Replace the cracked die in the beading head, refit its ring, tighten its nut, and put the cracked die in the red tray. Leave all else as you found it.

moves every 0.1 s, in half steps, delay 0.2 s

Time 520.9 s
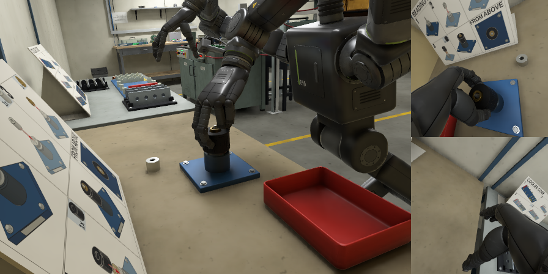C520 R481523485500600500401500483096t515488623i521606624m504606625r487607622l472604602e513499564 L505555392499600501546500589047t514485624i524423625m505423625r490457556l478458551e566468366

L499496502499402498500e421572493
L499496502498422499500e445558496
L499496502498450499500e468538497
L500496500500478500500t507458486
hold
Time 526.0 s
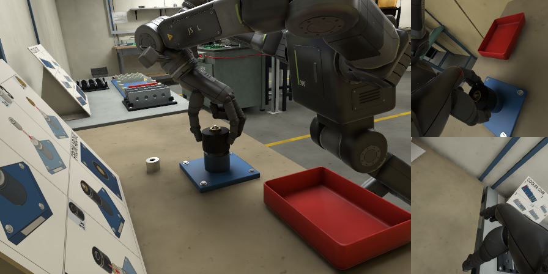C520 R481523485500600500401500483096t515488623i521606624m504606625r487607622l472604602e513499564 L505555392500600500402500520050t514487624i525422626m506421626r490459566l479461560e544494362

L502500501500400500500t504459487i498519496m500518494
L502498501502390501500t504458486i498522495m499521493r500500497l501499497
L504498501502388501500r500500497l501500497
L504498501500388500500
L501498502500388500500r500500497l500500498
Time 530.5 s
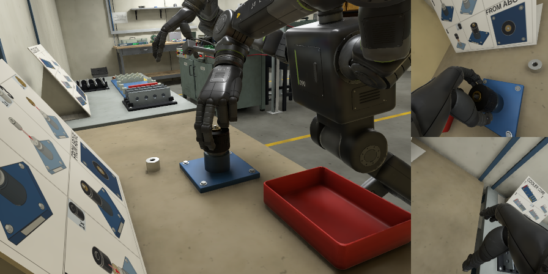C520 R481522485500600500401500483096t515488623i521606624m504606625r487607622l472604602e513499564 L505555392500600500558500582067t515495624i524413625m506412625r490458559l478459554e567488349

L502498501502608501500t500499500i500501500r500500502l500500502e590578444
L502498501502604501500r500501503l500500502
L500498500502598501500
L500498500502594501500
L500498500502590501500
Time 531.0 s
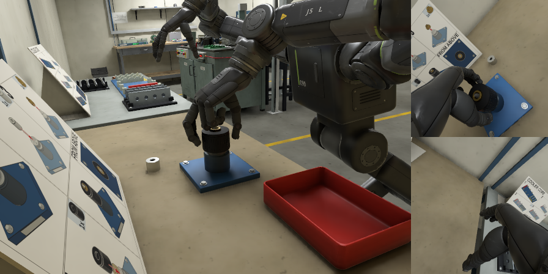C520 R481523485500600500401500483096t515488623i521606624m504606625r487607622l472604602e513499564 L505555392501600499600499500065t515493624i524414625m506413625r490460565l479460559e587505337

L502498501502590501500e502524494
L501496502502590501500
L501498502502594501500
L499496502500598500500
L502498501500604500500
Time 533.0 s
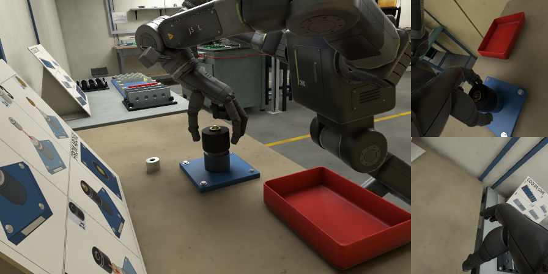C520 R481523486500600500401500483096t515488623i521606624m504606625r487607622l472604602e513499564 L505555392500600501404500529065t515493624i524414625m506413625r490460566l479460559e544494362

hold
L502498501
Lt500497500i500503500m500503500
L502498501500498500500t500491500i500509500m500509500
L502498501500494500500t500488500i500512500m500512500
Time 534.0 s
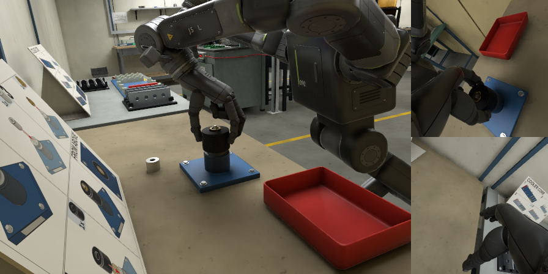C520 R481522485500600500401500483096t515488623i521606624m504606625r487607622l472604602e513499564 L505555392500600500401500514051t515487625i524421626m507421626r490460566l478460559e544494362

L502498501500398500500r500500497
L502498501500388500500t504458487i498523495m500521494r500500497l501499498
L502498501502388501500l500499498
L502498501502388501500r500500497l500500498
L502498499500388500500m499521493r500500497l500500498
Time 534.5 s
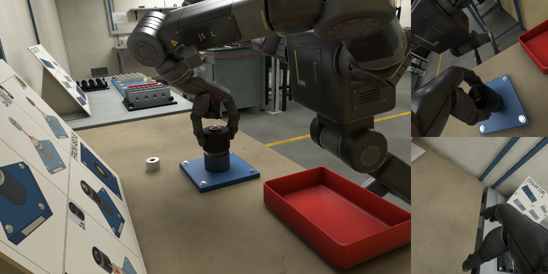C520 R481523485500600500401500483096t515488623i521606624m504606625r487607622l472604602e513499564 L505555392500600500426500432048t515485625i525422625m507422625r490460561l479460555e554496353

L502498501500388500500
L502498501500388500500r500499498l500499498
L502498501499386502500
L502498501499388502500e591492477
L502498501499396502500t506459486r500499499l500499499
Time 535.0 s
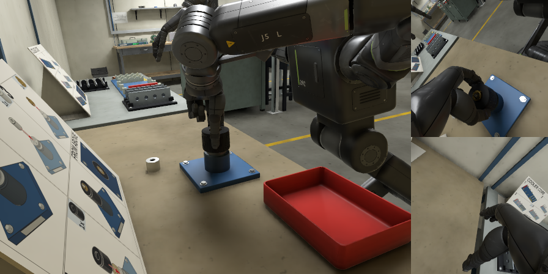C520 R481523485500600500401500483096t515488623i521606624m504606625r487607622l472604602e513499564 L505555392501600499518499402048t514485625i525422625m507422625r490459558l478459552e577497341

L502498501500400500500
L502498501502408501500
L501498502499414502500r499499499e527398553
L501498502498420501500e506358593
L501498502500430500500
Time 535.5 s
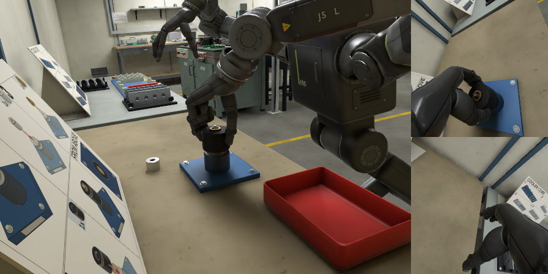C520 R481523485500600500401500483096t515488623i521606624m504606625r487607622l472604602e513499564 L505555392500600500586500449048t516485624i525422625m507422625r490458557l478458551e591484345

L502498501502440501500e483390609
L502498501500444500500e482424590
L501498502501442498500e481460555
L501498502500432500500e478492519
L502498501499422502500e468508495
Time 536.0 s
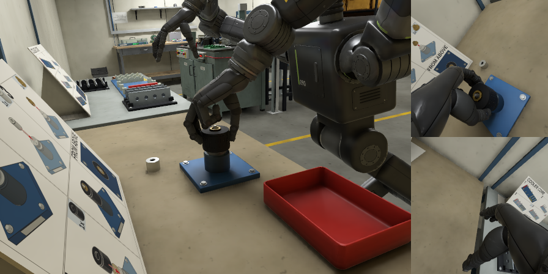C520 R481523486500600500401500483096t515488623i521606624m504606625r487607622l472604602e512499564 L505555392501600500600499501048t515485624i525422625m506422625r490458556l478458551e587460368

L502498501499410502500e448518492
L500498500500400500500e426524497
L500498500500390500500e409534498
L500498500500386500500e398548495
L500498500500388500500e397564491
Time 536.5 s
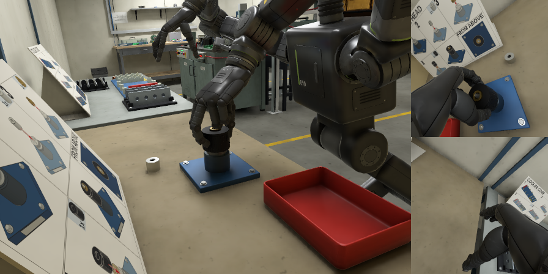C520 R481523486500600500401500483096t515488623i521606624m504606625r487607622l472604602e513499564 L505555392500600500568500574048t516485624i525422625m506423625r490458556l478458551e573464367

L500498500500386500500e401574490
L502498501500394500500e417574492
L502498501501412498500e439562494
L502498501501440498500e462544496
L502498501500470500500
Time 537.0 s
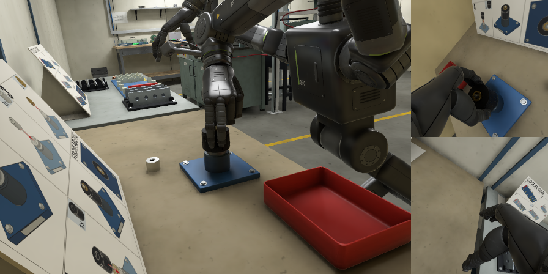C520 R481523485500600500401500483096t515488623i521606624m504606625r487607622l472604602e513499564 L505555392500600500483500599048t515485624i525422625m506422625r490458556l478458551e552481365

L502498501500490500500t507458486i496523495r500499499
hold
hold
Lt504464490i498520496m500517495
L500498500500504500500t501484498i500509499m500507499
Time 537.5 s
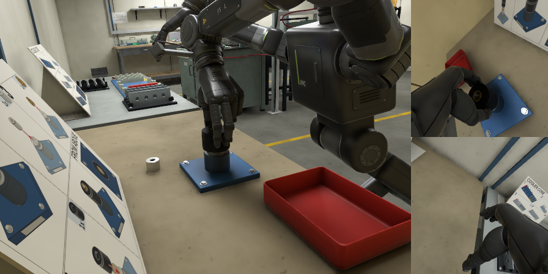C520 R481522485500600500401500483096t515488623i521606624m504606625r487607622l472604602e513499564 L505555392500600500470500595048t517485624i523422625m506423625r490457556l478458551e549483365

L500498500500510500500t499500500i501500500m501500500
L500498500500520500500t499501500i500499500m500499500
L502498501500540500500t500501500i500498500m500498500
L502498501500560500500t500501500i500498500m500498500e526506472
L504498501502582501500t500504500i500496500m500496500r500500501
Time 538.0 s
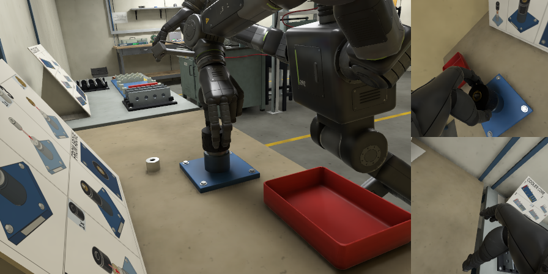C520 R481523485500600500401500483096t515488623i521606624m504606625r487607622l472604602e513499564 L505555392500600500485500599052t516488624i524420626m506420625r490457556l478458551e551483364

L502498499502602501500t500509500i500492500m500490500r500501502l500500503
L502496499500612500500t499506500i500494500m500493500r500502506l501502505e574528433
L504498501500612500500t499503500i500498500m500497500r500501504l501503504
L502500501500612500500t499499500m500502500r500503504l501502504
L502500501499610502500r500502504l500500503e595574431
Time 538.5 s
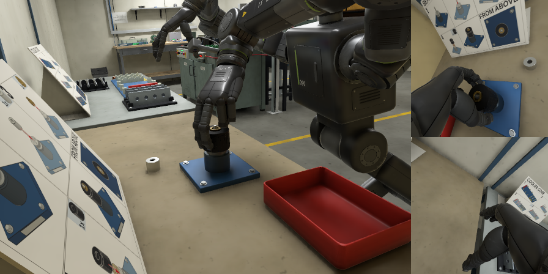C520 R481522485500600500401500483096t515488623i521606624m504606625r487607622l472604602e513499564 L505555392501600500566499575067t515494625i524413626m506412626r490459560l479460555e567488349

L502498501499608502500
L502498501502604501500t500499500l500500502
L502496501502598501500r500499501
L502498501502594501500r500499501
L500498500502590501500r500499501
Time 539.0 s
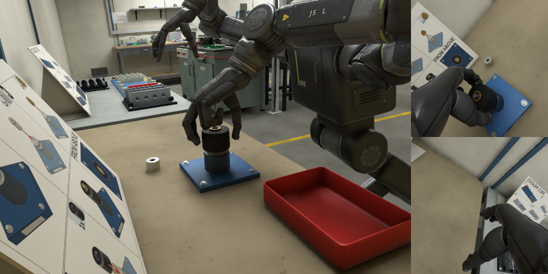C520 R481522485500600500401500483096t515488623i521606624m504606625r487607622l472604602e513499564 L505555392501600499600499491064t515493625i524414626m506414626r490461565l478460559e587505337

L500498500502590501500e502522494
L500496500502590501500r500500501
L502498501500594500500
L501498502500598500500
L501498502500604500500e429496516
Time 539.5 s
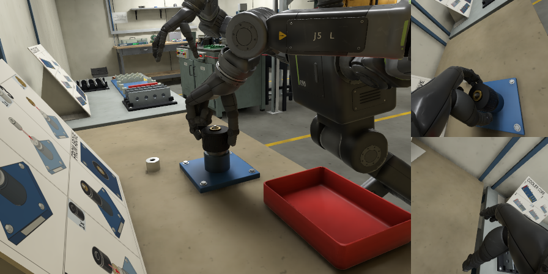C520 R481523485500600500401500483096t515488623i521606624m504606625r487607622l472604602e513499564 L505555392500600500562499422064t515493625i524414626m506414626r490460566l478461559e586509336

L501498502500608500500
L501498502500612500500
L501498502500612500500e407476543
L501498502500612500500
L501498502500612500500e412468559
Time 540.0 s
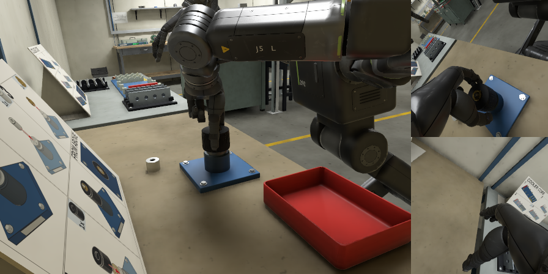C520 R481523485500600500401500483096t515488623i521606624m504606625r487607622l472604602e513499564 L505555392500600500472500404064t515493625i524414626m506414626r490460566l478461559e566506342

L501498502498612499500
L502498501498612501500e431466562
L502500501498614501500
L502498499498614501500e457472551
L502496501498598499500e474466543
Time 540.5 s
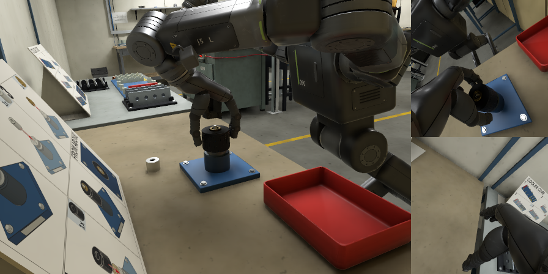C520 R481523485500600500401500483096t515488623i521606624m504606625r487607622l472604602e513499564 L505555393500600501404500472064t515493625i524414626m506414626r490460566l478461559e548499356

L502496499496578499500
L502496499498550501500
L502500501498522501500
hold
hold
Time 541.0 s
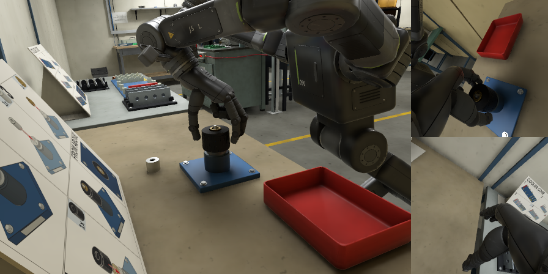C520 R481523486500600500401500483096t515488623i521606624m504606625r487607622l472604602e513499564 L505555393500600500404500530064t515493625i524414626m506414626r490460566l478461559e544494362

hold
L502498499500498500500t500497500i500502500m500504500
L502498499500496500500t500492500i500508500m500509500
L502498501500488500500t500489500i500511500m500512500
L502498501500480500500t500489500i500511500m500512500
L502498501502462501500t500501500i500500499m500501500
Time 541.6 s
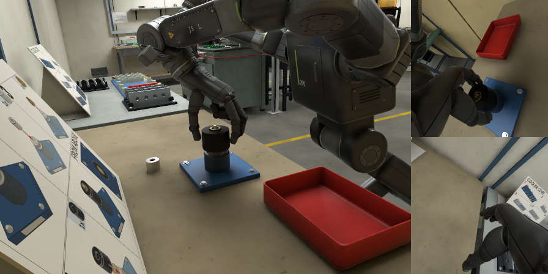C520 R481523485500600500401500483096t515488623i521606624m504606625r487607622l472604602e513499564 L505555392500600500404500528055t515488625i524418626m506419626r490460566l478461559e544494362

L500498500502440501500t502485498i499506499m500507497r500499499l501500499
L500498500500416500500t503469493i498513498m500514495r500500497l501500497
L502498501500398500500t504459487i498520496m500521492
L502496501499390502500t504461488m500521493r500500497
L502496501500388500500t504459487i497523495m499524493r500500497l500500498
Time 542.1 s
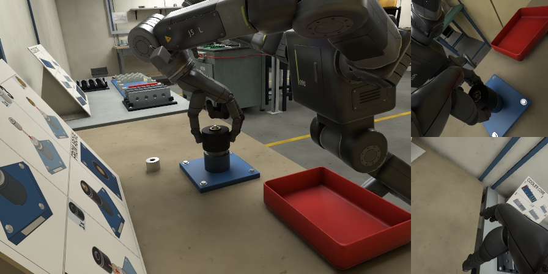C520 R481523485500600500401500483096t515488623i521606624m504606625r487607622l472604602e513499564 L505555392500600500403500477048t515485624i524422625m506421625r490460564l479461557e548495358

L502496501500388500500i497523495l500500498
L502496501501388502500t505460487r500500497l500499498
L502496501501386502500
L502496501500388500500r500499497l500499498
L502498501500388500500
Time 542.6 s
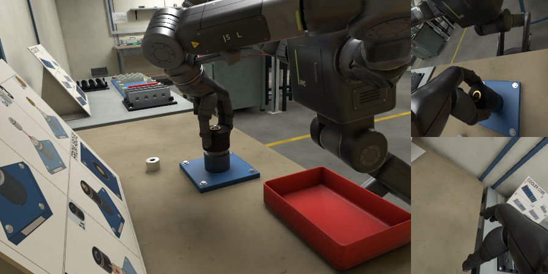C520 R481522485500600500401500483096t515488623i521606624m504606625r487607622l472604602e513499564 L505555392500600500466500406047t515484625i524422625m505422626r490460560l479460554e567496345

L502498501499390502500
L502496501499394502500t503459486r500499498l500499498e580484488
L502498501499400502500
L502498501499408502500
L501496502499416502500m501522492r499499499e530400550
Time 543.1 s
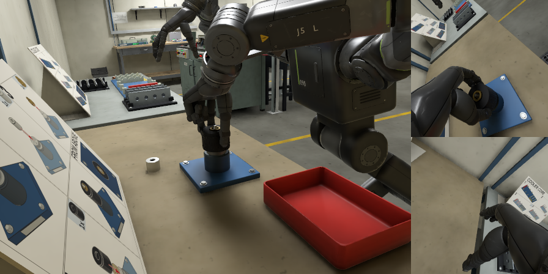C520 R481523485500600500401500483096t515488623i521606624m504606625r487607622l472604602e513499564 L505555392501600500559500419047t516484625i524422625m505422626r490459557l478459552e588494340

L499498502500420500500
L500498500500428500500
L502496501500440500500
L502496501500448500500e482416599
L502498501501450498500e485460556
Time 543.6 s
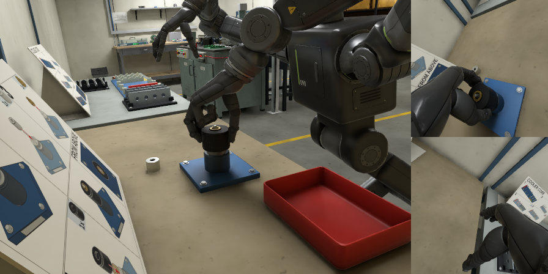C520 R481523485500600500401500483096t515488623i521606624m504606625r487607622l472604602e513499564 L505555392500600500597500476047t516485624i525423625m506423625r490458556l478458551e590465361

L502498501500444500500e485490517
L502498501500428500500e475504500
L502498501499416502500e458512493
L502498501500404500500e438520493
L502496501500394500500e418526498
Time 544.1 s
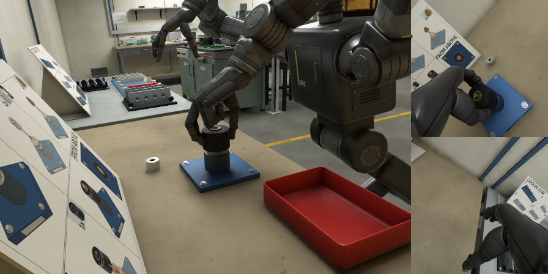C520 R481522485500600500401500483096t515488623i521606624m504606625r487607622l472604602e513499564 L505555392500600500596500528047t515485624i525423625m506423625r490458556l478458551e583461367

L500496500500388500500e403540499
L500498500500388500500e400554494
L502496501500386500500e401568492
L502496501500388500500e408576489
L502498501500406500500e430568491
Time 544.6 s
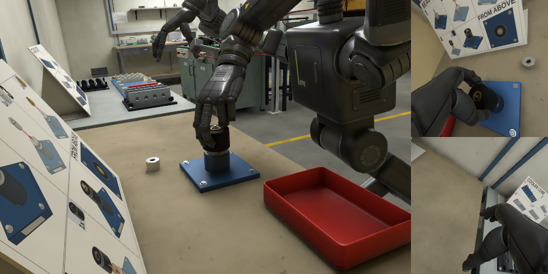C520 R481523485500600500401500483096t515488623i521606624m504606625r487607622l472604602e513499564 L505555392500600500534500594047t514485624i525423625m506423625r490458556l478458551e560472366

L502496501501426498500e452552495
L502496501501454498500
hold
hold
L502498501500502500500t505463489i497518496m500519494r500499500
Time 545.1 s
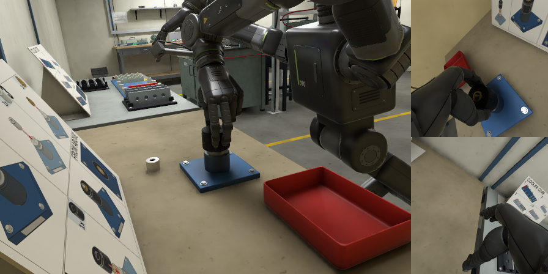C520 R481523485500600500401500483096t515488623i521606624m504606625r487607622l472604602e513499564 L505554392500600500470500595047t514485624i525423625m506423625r490458556l478458551e550483365

L502498501500504500500t502484498i499508499m500508498
L502496501500510500500t500501500i500499500m500499500r500501500e502506492
L502496501500520500500r500501500
L502498501500538500500t499501500i500498500m500498500
L502498501500560500500t499501500i500498500m500498500
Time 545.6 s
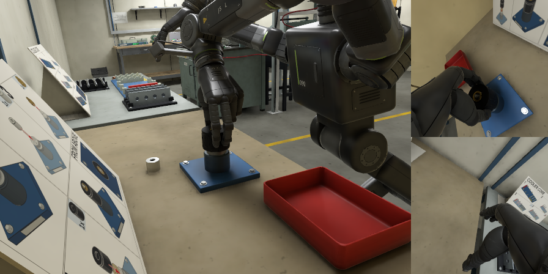C520 R481523485500600500401500483096t515488623i521606624m504606625r487607622l472604602e513499564 L505554392500600500474500597051t515487625i525422626m506421626r490458556l478458551e550483364

L502498501500584500500t499504500i500496500m500496500e542508460
L502498501502602501500t500509499i500491500m500491500r500502503l500501501
L502498501502610501500t501506500i499493500m500494500r500501506l501502505
L504498499499610502500t501502500i499497500m500497500r500501505l500502504
L504498501499612502500l501502504e593562424
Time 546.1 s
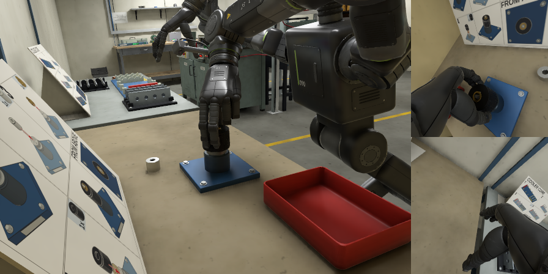C520 R481523486500600500401500483096t515488623i521606624m504606625r487607622l472604602e513499564 L505554392501600500540499592064t514493624i525415626m506414626r490460557l478459551e563486353

L502498501500612500500t500498500r500499504l501502503
L500498500500610500500l501501503
L502498501502604501500
L502498501502598501500r500500502
L502498501502594501500l500499501
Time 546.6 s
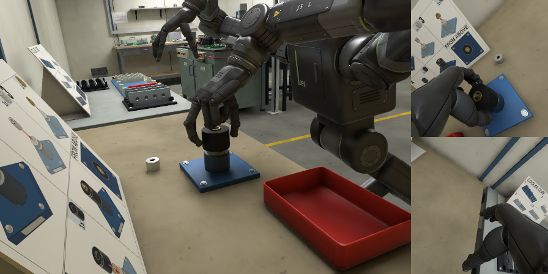C520 R481523485500600500401500483096t515488623i521606624m504606625r487607622l472604602e513500564 L505554392501600499598499518065t515493624i524414626m506413626r490459564l479462558e584502338

L500498500502590501500e518536488
L500498500502590501500l500499501
L502498501502590501500
L501496502500594500500
L501496502500600500500
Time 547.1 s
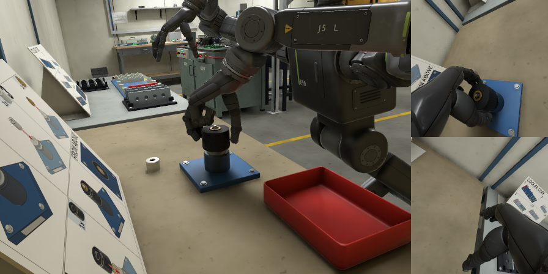C520 R481523485500600500401500483096t515488623i521606624m504606625r487607622l472604602e513499564 L505555392500600500580499440065t515493624i524414626m506413626r490459566l479461559e588509335

L501498502500604500500e429498516
L501498502502608501500
L501498502502612501500
L501496502499614502500e407474543
L501498502499612502500
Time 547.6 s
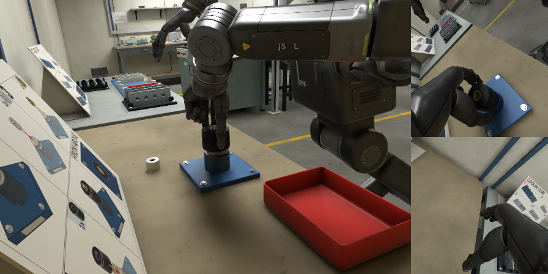C520 R481523485500600500401500483096t515488623i521606624m504606625r487607622l472604602e513499564 L505554392500600500502500400065t515493624i524414626m506413626r490459566l479461559e570507340

L501498502498612499500e413464559
L501500502498614499500
L502496501498612499500e435460563
L502498501498612499500
L502496501498612501500e459466553
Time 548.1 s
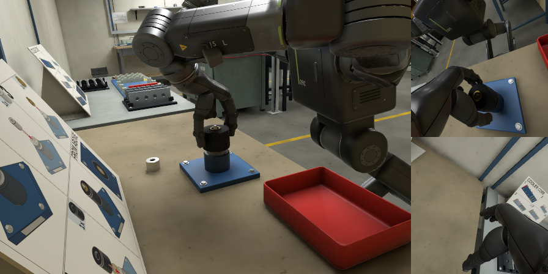C520 R481523485500600500401500484096t515488623i521606624m504606625r487607622l472604602e513499564 L505554393500600501417500444065t515493624i524414626m506413626r490459566l479461559e550500354

L502498501498598501500e472470542
L502496499496580501500
L502498499498550499500
L500498500500522500500
hold
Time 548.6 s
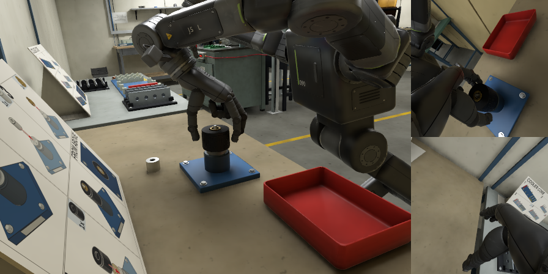C520 R481523486500600500401500483096t515488623i521606624m504606625r487607622l472604602e513499564 L505554392500600500403500525065t515493624i524414626m506413626r490459566l479461559e544494362

hold
hold
Lt500497500i500503500m500503500
L504498499500496500500t500491500i500508500m500509500
L504498499500488500500t500488500i500511500m500512500
L502498501500480500500t500489500i500512500m500513500
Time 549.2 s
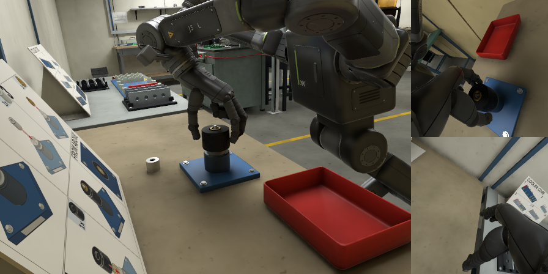C520 R481523485500600500401500483096t515488623i521606624m504606625r487607622l472604602e513499564 L505554392500600501404500529059t515490624i524417626m506416626r490459566l479461559e544494362

L502498501499462502500t501495500i500502500m500503499
L502498501499440502500t503479496i499508498m500510496r500500498l500500498
L500498500500416500500t504464490i498515496m500516493r500500497
L500498500500402500500t505459488i498519496m499520494l501500497
L502496501500394500500t505459486i497522495m499522493r500500497
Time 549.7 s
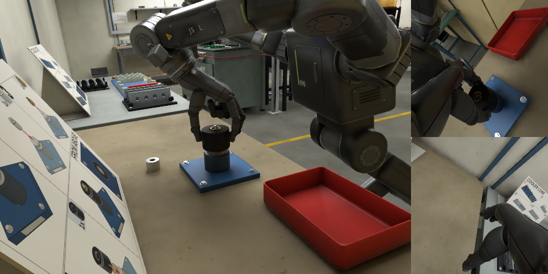C520 R481523485500600500401500483096t515488623i521606624m504606625r487607622l472604602e513499564 L505555392500600500401500486048t514485624i524422625m506421625r490459564l478461558e546495360

L504496499500392500500t505460487m499523493r500500497l501499498
L504496501502390501500m500523493l501499498
L502496501502392501500r500500497l500500498
L502496501500392500500l500500498
L502496501500392500500
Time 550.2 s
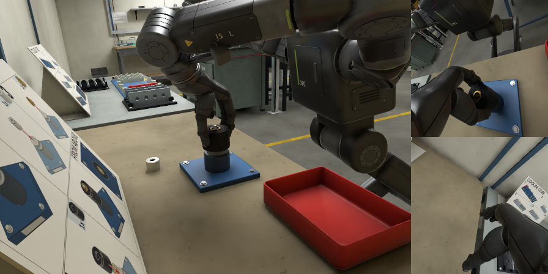C520 R481523485500600500401500483096t515488623i521606624m504606625r487607622l472604602e513499564 L505554392500600500454500411047t515484624i524422625m505422625r490459561l479460555e562496348

L502496501499390502500r500499497l500499498
L502496501499392502500
L502496501499396502500
L502496501499400502500t503460486r500499499l500499499
L502496501499406502500e555456511
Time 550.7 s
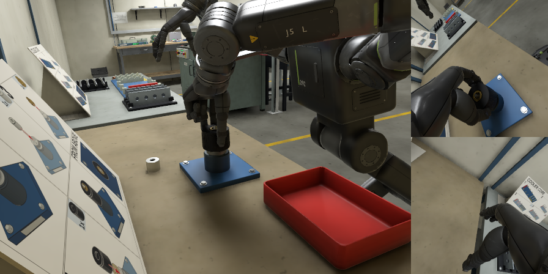C520 R481523485500600500401500483096t515488623i521606624m504606625r487607622l472604602e513499564 L505554392501600500546499411047t515484624i524422625m505422625r490459557l479459552e583496340

L501496502499412502500e538420535
L502496501499420502500r499499499e520386563
L502496501500432500500
L502496501500444500500
L500496500500448500500e483394609
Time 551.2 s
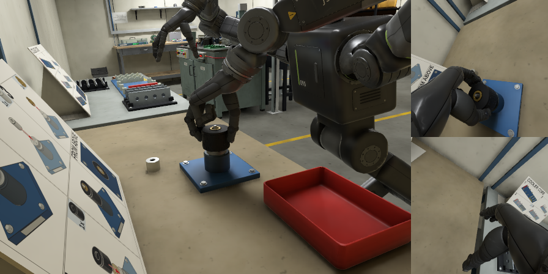C520 R481522485500600500401500483096t515488623i521606624m504606625r487607622l472604602e513499564 L505554392500600500594500465047t515484624i524422625m505422625r490457556l478458551e592475351

L502498501500448500500e480416598
L502498501500446500500e483460555
L502498501500440500500e483490516
L501496498500436500500e477502502
L501496498500426500500e463508500
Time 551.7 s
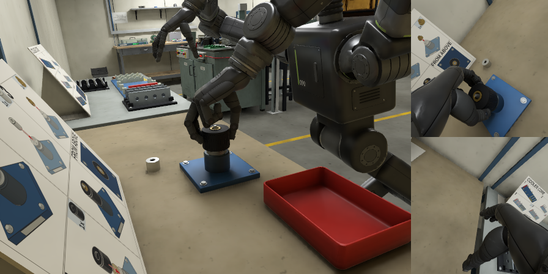C520 R481523486500600500401500483096t515488623i521606624m504606625r487607622l472604602e512499564 L505554392500600500599500511047t515484624i524422625m505422625r490457556l478458551e587460368

L500498500500410500500e443516497
L500498500500398500500e421528495
L500496500500392500500e407540491
L502496499500398500500e407548491
L502496499500412500500e419552493
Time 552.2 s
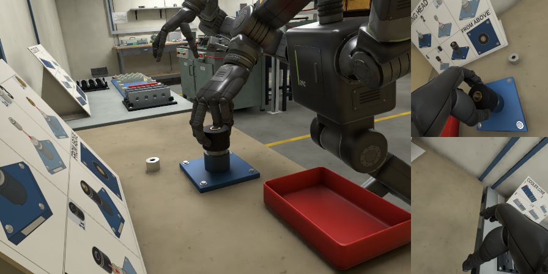C520 R481522486500600500401500483096t515488623i521606624m504606625r487607622l472604602e513499564 L505554392500600500562500579047t515485624i524423625m505423625r490457556l478458551e571465367

L504494501500434500500e441542494
L504488501501456498500e466528497
L504486501501476498500e485510500
R504498501 L502490501e496504501
L501494502500498500500
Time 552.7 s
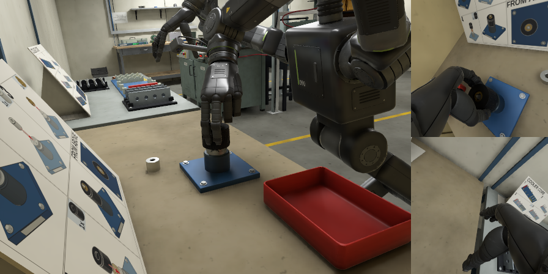C520 R481523485500600500401500483096t515488623i521606624m504606625r487607622l472604602e513499564 L505553392500600500513500599047t515485624i524423625m505423625r490457556l478458551e559473366

hold
L502496501
L502494501
L502476501500508500500e508506486
L502452501500516500500e519510474
L501430502500526500500e532502473
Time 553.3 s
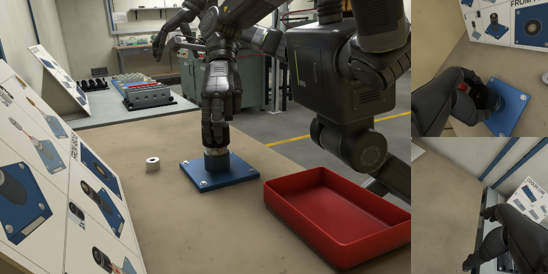C520 R481523485500600500401500483096t515488623i521606624m504606625r487607622l472604602e513499564 L505552392500600500513500599047t515485624i524423625m505423625r490457556l478458551e559474365

L502420509500532500500t503458486m501521493
L495438532499534502500
L490472559500532500500
L483502585500534500500e457502528
L480522596502536501500e431536517
